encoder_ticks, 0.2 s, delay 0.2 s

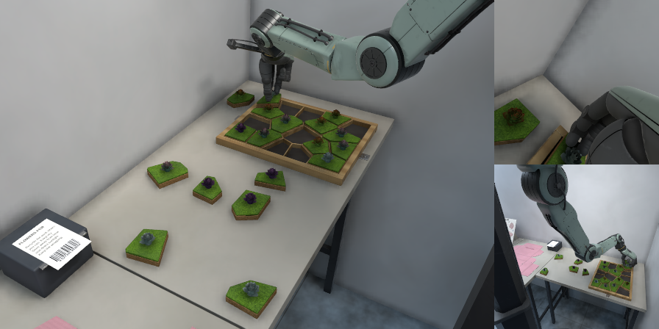R joints -15 26 63 -33 -70 64, 715 74 61, 0 0 -100, 73 -68 0, 26, tips 19 34 149, 31 79 150, 8 78 150, -14 51 69. Torso joints 771. Base. Camera -337 622 671, 73 -33 -59, -40 -92 2
1876,2340,2766,1674,1248,2776,26,19,34,149,31,79,150,8,78,150,-14,51,69,771,0,0,2048

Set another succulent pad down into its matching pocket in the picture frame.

1876,2342,2745,1669,1265,2789,11,19,39,148,30,76,149,8,76,149,-14,51,69,771,0,0,2048
